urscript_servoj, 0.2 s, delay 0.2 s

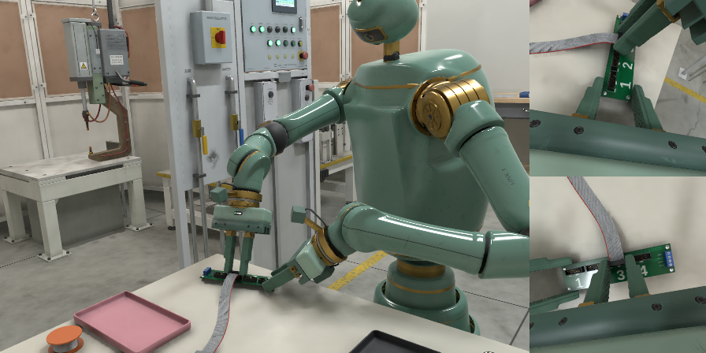R joints 83 -14 -85 60 -139 76 -3, 534 202 31, 24 36 -90, 83 -56 0, 22. L joints -1 48 -6 128 -145 54 -19, 468 245 16, 66 -46 -59, -57 -82 0, 39. Torso joints 261. Camera 655 1050 415, -21 -95 -23, -97 23 -4
servoj([1.4514, -0.2403, -1.4759, 1.0397, -2.4301, 1.3333, -0.0507]) # right
rq_move(204) # right
servoj([-0.0144, 0.8452, -0.1066, 2.2300, -2.5268, 0.9431, -0.3262]) # left
rq_move(165) # left
set_torso([0.261])

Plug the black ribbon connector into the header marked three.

servoj([1.4554, -0.2457, -1.4762, 1.0298, -2.4242, 1.3391, -0.0571]) # right
rq_move(179) # right
servoj([-0.0059, 0.8519, -0.1120, 2.2295, -2.5224, 0.9574, -0.3255]) # left
rq_move(188) # left
